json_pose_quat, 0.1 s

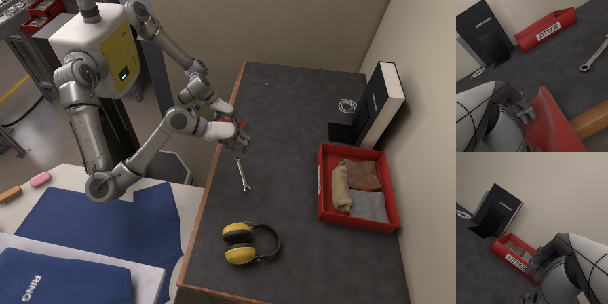R 658 -305 1119, 41 9 -91, 90 8 42, 28, tips 15 28 135, 25 72 136, 7 72 136, -11 74 131. L 566 -61 938, 4 -10 -99, -100 -3 -4, 46, tips 13 -20 134, 25 -81 135, 7 -82 135, -11 -82 132. Base. Camera 741 -883 1820, -12 61 -78, 98 19 -1
{"right": {"position": [0.658, -0.305, 1.119], "rotation": [0.125, 0.655, 0.724, 0.177], "gripper": 0.028, "thumb": [0.015, 0.028, 0.135], "index": [0.025, 0.072, 0.136], "middle": [0.007, 0.072, 0.136], "ring": [-0.011, 0.074, 0.131]}, "left": {"position": [0.566, -0.061, 0.938], "rotation": [0.022, 0.717, -0.695, 0.052], "gripper": 0.046, "thumb": [0.013, -0.020, 0.134], "index": [0.025, -0.081, 0.135], "middle": [0.007, -0.082, 0.135], "ring": [-0.011, -0.082, 0.132]}, "base": [0.000, 0.000, 0.000]}

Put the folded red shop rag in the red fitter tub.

{"right": {"position": [0.657, -0.305, 1.118], "rotation": [0.124, 0.653, 0.725, 0.178], "thumb": [0.015, 0.028, 0.134], "index": [0.025, 0.072, 0.135]}, "left": {"position": [0.566, -0.061, 0.937], "rotation": [0.025, 0.717, -0.695, 0.050], "gripper": 0.045, "middle": [0.007, -0.081, 0.135]}}
